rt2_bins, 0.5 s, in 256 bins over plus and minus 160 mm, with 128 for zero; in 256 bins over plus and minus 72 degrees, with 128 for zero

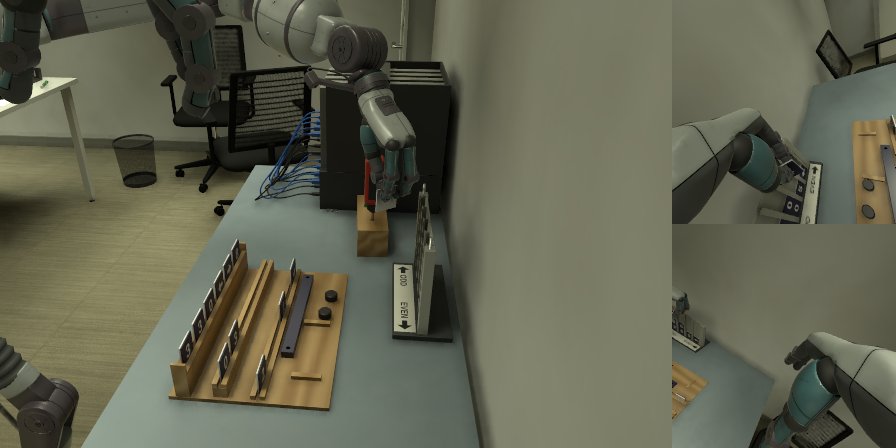R 605 -339 1339, 0 0 -100, 100 0 0, 119, tips 21 -14 152, 30 130 154, 6 130 155. L 825 151 1041, 4 -2 -100, -60 80 -3, 0, tips 21 -47 153, 30 -67 155, 6 -69 154. Base. Camera 808 -720 1433, -7 88 -47, 100 8 0

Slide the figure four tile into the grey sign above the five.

0 128 128 128 128 128 128 0 128 128 128 128 128 128 128 128 128 153 127 133 127 128 164 255 128 128 128 128 128 128 128 128 128 128 128 128
